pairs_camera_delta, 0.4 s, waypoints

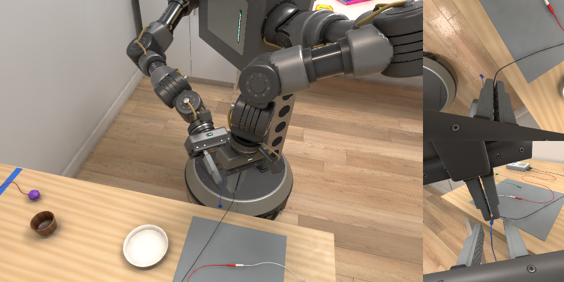R 32 85 770, 42 84 -34, -85 23 -48, 30. L 53 106 746, -14 77 62, -85 23 -48, 4. Camera 682, 2 -70 -71

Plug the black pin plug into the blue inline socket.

R: position x=-2 y=-5 z=+2 rotation rx=-0.1 ry=+0.1 rz=+0.0 | L: position x=+2 y=-6 z=-12 grip=-4
